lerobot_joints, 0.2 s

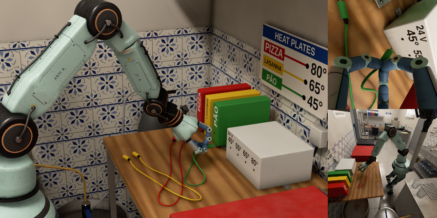R joints -18 34 112 47 -20 25, 594 139 70, 69 -2 -73, 36 -86 37, 1, tips 0 -10 133, 5 3 130, -8 7 133. Torso joints 285. Base. Camera -13 -1258 817, 29 88 -37, 95 -31 0
{"j1.pos": -17.9, "j2.pos": 33.6, "j3.pos": 111.7, "j4.pos": 47.0, "j5.pos": -20.5, "j6.pos": 25.4, "grip.pos": 1, "thumb_x.pos": 0.0, "thumb_y.pos": -9.6, "thumb_z.pos": 132.8, "index_x.pos": 4.6, "index_y.pos": 3.1, "index_z.pos": 129.9, "middle_x.pos": -8.2, "middle_y.pos": 7.4, "middle_z.pos": 133.1, "t1.pos": 285.0, "forward.pos": 0.0, "left.pos": 0.0, "turn_left.pos": 0.0}

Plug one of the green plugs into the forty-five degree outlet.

{"j1.pos": -18.3, "j2.pos": 36.2, "j3.pos": 110.3, "j4.pos": 45.9, "j5.pos": -25.1, "j6.pos": 31.2, "grip.pos": 0, "thumb_x.pos": 0.0, "thumb_y.pos": -0.7, "thumb_z.pos": 126.6, "index_x.pos": -1.8, "index_y.pos": -1.0, "index_z.pos": 125.0, "middle_x.pos": 2.2, "middle_y.pos": -1.2, "middle_z.pos": 124.3, "t1.pos": 285.0, "forward.pos": 0.0, "left.pos": 0.0, "turn_left.pos": 0.0}
